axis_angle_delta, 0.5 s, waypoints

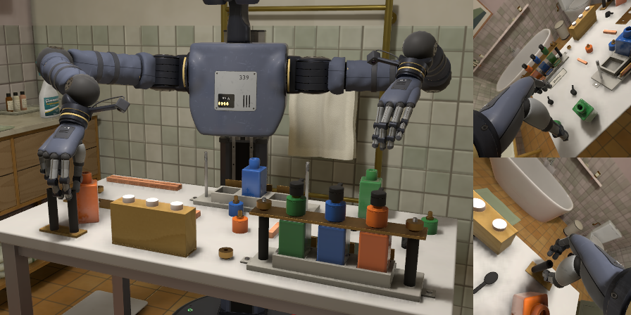R 653 -273 949, 0 0 -100, 100 -8 0, 32, tips 15 24 124, 24 70 125, 6 70 125, -10 40 66, -22 39 60. L 474 390 1042, 0 0 -100, -87 50 0, 96, tips 15 12 123, 21 -106 124, 4 -106 125, -13 -107 122, -28 -104 102. Base. Camera 1655 211 1277, -96 -13 -24, -13 99 0

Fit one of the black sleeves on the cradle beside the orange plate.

right position: 0.0 0.1 -1.4; rotation: 0.72 -0.68 0.11 0.2; gripper: 3.1; thumb: 0.0 0.1 0.0; index: 0.0 -0.1 0.0; middle: 0.0 -0.2 0.0; ring: 0.0 0.0 0.0; little: 0.1 0.0 -0.1
left position: 0.0 0.0 0.0; thumb: 0.0 0.0 0.0
base: 0.0 0.0 0.0
